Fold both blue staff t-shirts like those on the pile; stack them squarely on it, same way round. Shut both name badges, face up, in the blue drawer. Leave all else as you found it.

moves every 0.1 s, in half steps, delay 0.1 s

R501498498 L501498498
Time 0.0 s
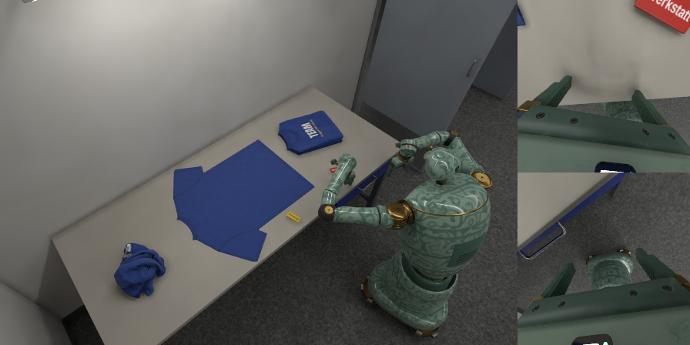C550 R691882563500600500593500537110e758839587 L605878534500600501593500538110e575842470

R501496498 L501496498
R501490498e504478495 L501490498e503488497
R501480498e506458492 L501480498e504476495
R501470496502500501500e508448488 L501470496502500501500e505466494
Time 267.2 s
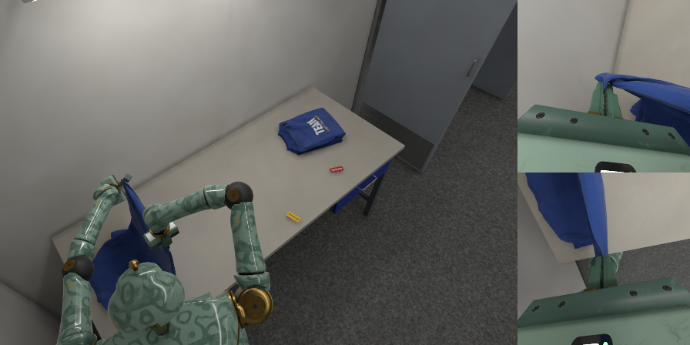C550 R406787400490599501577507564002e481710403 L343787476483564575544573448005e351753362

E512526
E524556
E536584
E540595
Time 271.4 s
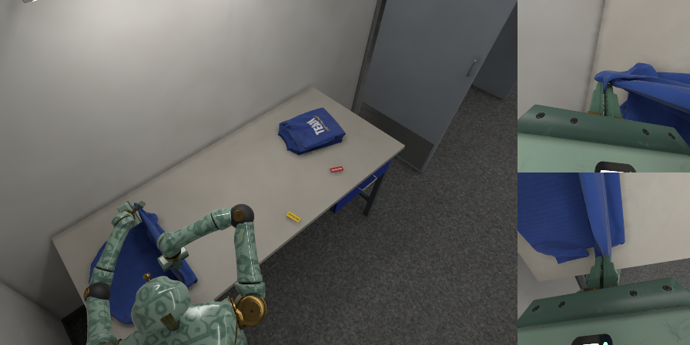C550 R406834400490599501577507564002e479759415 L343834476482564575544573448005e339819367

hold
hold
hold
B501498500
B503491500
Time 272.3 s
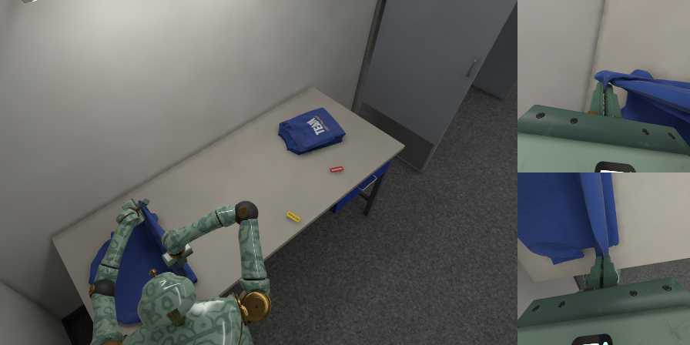C550 R413834406490599501577507564002e489759423 L350834482483564575544573448005e348819374

R503500499 B518450500
B519444500
B520440499
B521438499
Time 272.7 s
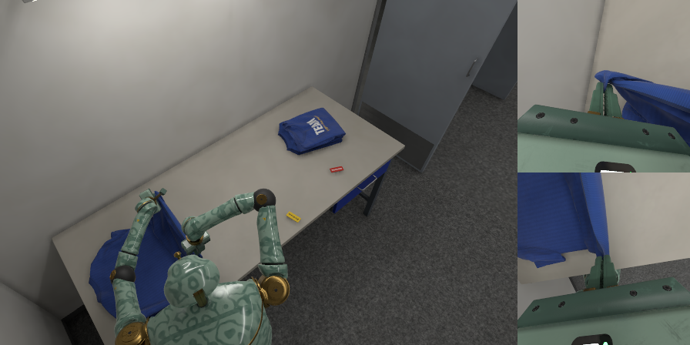C550 R432834421490600501577507564002e508760439 L369834498483564575544573448005e367819391

B521437499
B521438500
L501498498 B521440500
B519444499
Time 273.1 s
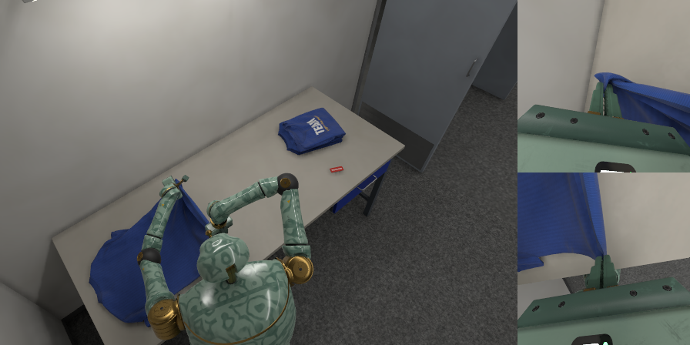C550 R454834440490599501577508564002e530760457 L391834517483564575543573447005e389819409

B517449499
B515456499
B512463500
B509472500
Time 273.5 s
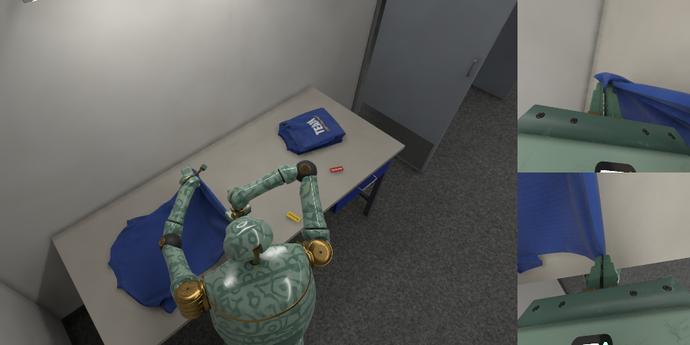C550 R472834454490599501577508563002e546760470 L409834531483564575543573447005e405819423

B507481500
B504491500
hold
hold
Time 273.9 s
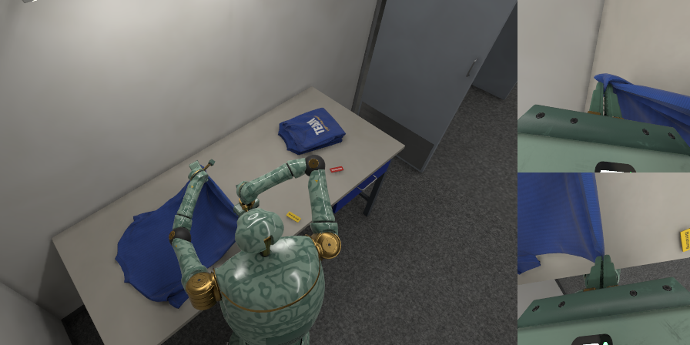C550 R477835459490599500577508563002e550760474 L414834536483564575543573447005e409819426

hold
hold
hold
hold
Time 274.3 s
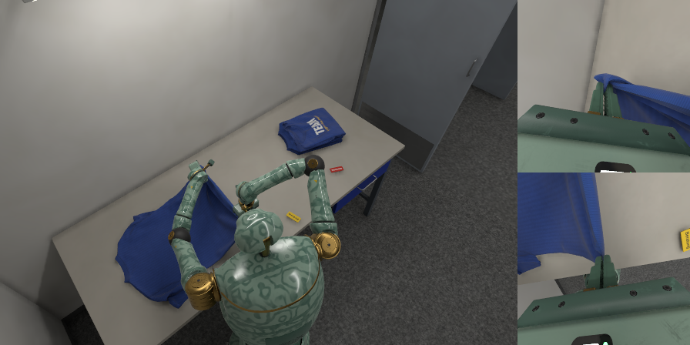C550 R477834459490599501577507563002e550760474 L414834536483564575543573447005e409819426

hold
hold
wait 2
E505498
E523493
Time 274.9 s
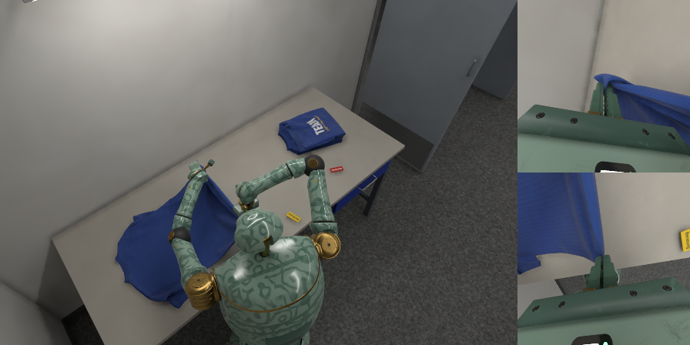C550 R477834459490599501577507563002e550760474 L414834536483564575543573447005e409819426

E549486
E567481
E566482
E545488
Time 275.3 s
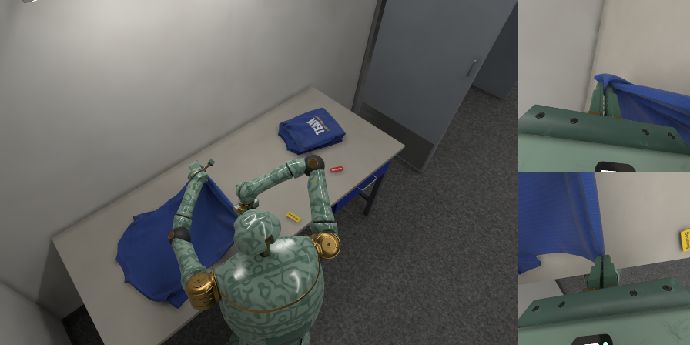C550 R477834459490599501577507563002e550760474 L414834536483564575543573447005e409819426

hold
hold
hold
hold
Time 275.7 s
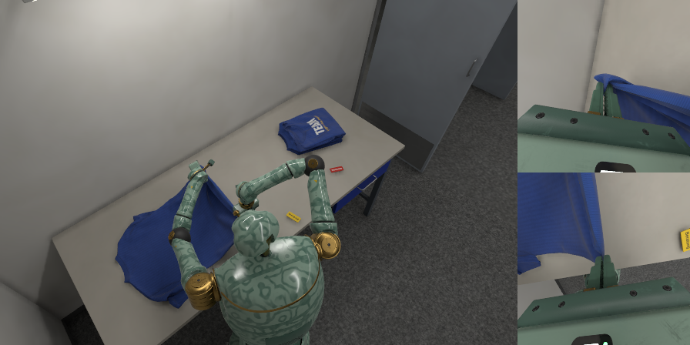C550 R477834459490599501577507563002e550760474 L414834536483564575543573447005e409819426

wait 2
R509522505 L508520504499500498500
R517544512499500498500 L516544510496500495500
R520552515 L518554516495500497500
R518552516499500498500 L517550515495502497500
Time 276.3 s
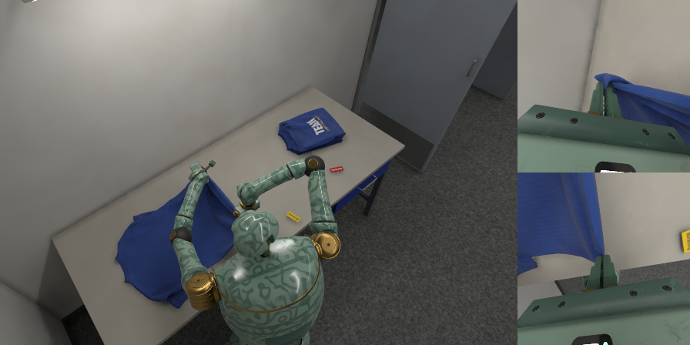C550 R479841461490600500577507563002e551764476 L416841537484566574545571446005e413820428

R518550513499500498500 L516546510496502495500
R517550512499500498500 L516546510495500494500
R517548512499500498500 L513546510495500494500
R516548513499500498500 L513542510496500495500
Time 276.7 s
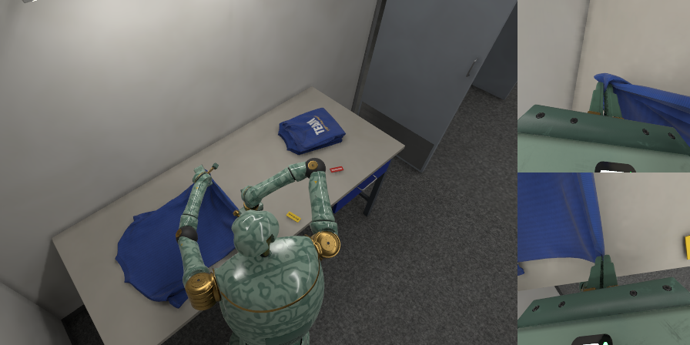C550 R483852464492600499577507563002e553772479 L419851540487569571547567443005e418821430

R514546512501500494500 L512540508498502497500
R513546510504500492500 L511538507
R512546511505500491500 L511538507502502499500
R513546510505500491500 L509538508503502498500
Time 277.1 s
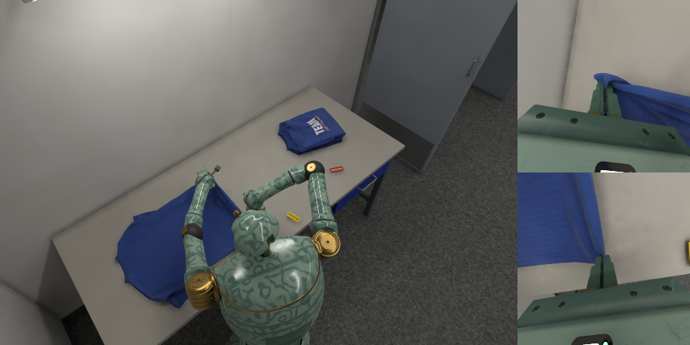C550 R485863467496600500577503564002e551778480 L422860543489570570548566442005e424821431

R512542508504500492500 L508536507503502498500
R510542510504500492500 L508532507502504499500
R509542508505500491500 L508532507500504497500
R509538505505500493500 L507528505e562460523
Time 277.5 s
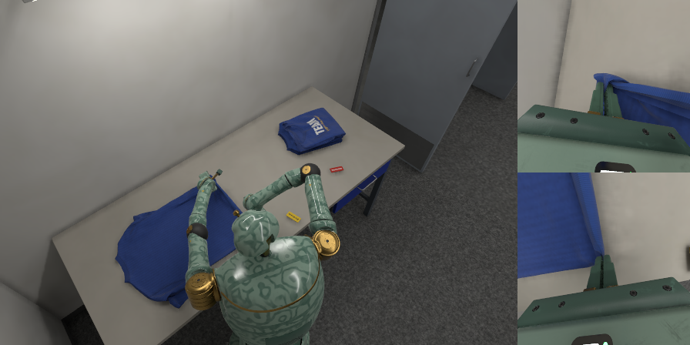C550 R488872469503600503577496564002e547783481 L424868544492569572548566442005e431819434

R505522503503500498500 L504516502e549466517
R503508500502500499500 Le521484507
L499498498
hold
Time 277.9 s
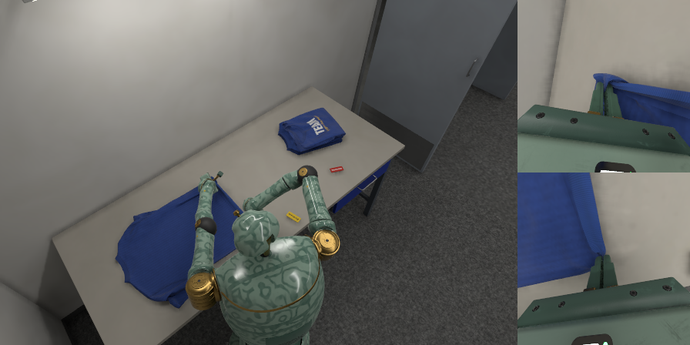C550 R489877470505600504577493563002e546784481 L424872545493569572548565442005e437814436

hold
hold
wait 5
R503500500502500499510 L497498500501500502510e495504497
R505502503502500499522 L497496500501500502522e491508495
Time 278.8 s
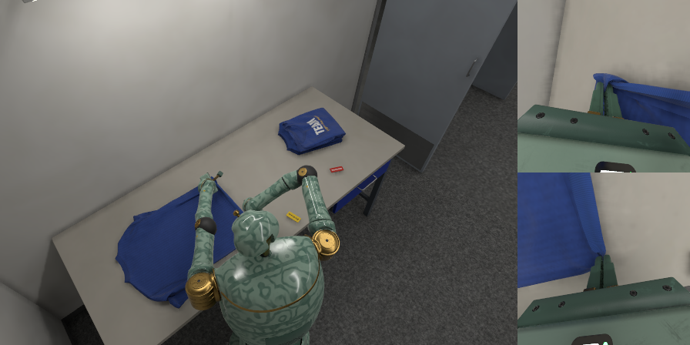C550 R489877470505600505577493563002e546784481 L424872545493569572548566442006e436815436

R507504505500500497500 L498496501503500500500e491510495
R509504505502500496534 L498494501503500500514e493508498
R512504508 L498492501e496502498
R512502508503500498500 L501492502e497500500
